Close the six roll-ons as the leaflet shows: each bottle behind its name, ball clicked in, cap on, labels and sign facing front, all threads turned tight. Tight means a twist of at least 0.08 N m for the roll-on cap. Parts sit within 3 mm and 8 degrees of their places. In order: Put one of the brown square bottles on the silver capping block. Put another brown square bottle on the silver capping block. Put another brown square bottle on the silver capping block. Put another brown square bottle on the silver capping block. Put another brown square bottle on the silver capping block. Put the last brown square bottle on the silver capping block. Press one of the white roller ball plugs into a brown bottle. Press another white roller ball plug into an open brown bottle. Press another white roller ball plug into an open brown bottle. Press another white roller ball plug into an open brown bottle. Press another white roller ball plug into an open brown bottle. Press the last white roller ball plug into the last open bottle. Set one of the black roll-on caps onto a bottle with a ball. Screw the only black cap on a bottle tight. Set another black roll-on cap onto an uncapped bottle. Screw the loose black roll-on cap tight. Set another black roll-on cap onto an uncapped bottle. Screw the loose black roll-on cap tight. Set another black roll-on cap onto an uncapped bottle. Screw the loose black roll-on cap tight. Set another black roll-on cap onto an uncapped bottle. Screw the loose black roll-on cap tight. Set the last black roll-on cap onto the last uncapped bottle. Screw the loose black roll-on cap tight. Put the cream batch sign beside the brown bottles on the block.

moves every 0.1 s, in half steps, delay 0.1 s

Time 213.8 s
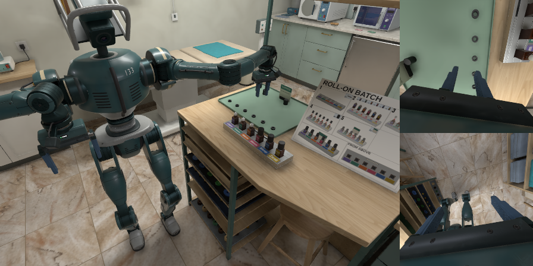C537 R404615371500600500414500448110e331572365 L575639513500600500404500472038e525584457

B496500498
L500502500 B486499493
B471498486
L497498503499500498500 B457498479
B447498475
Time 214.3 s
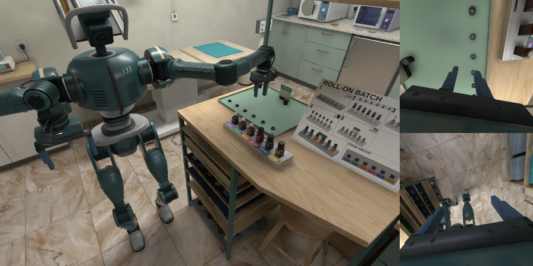C537 R400615375500600500413500450110e326572371 L573640514499600500403499474038e521584460

L499498503 B441497472
B440497471
B444497473
B452498477
B464498482
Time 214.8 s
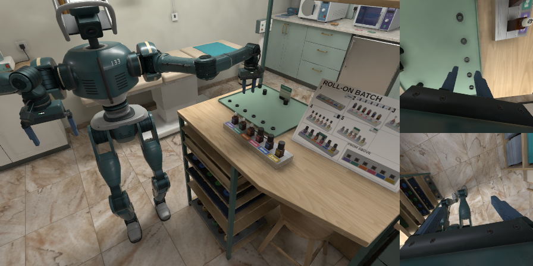C537 R371615405500600500408500460110e300572405 L558639524500600500401500485038e503584473

B479499489
B492501495
B490506494
B478512488
B464519480
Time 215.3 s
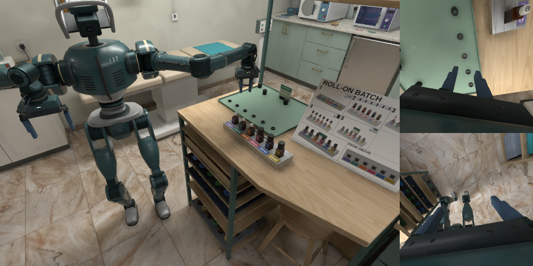C537 R365616414500600500407500463110e291572419 L556639525500600500401500489038e497584479

B454524474
B448527471
B447528470
B451526472
B458522476
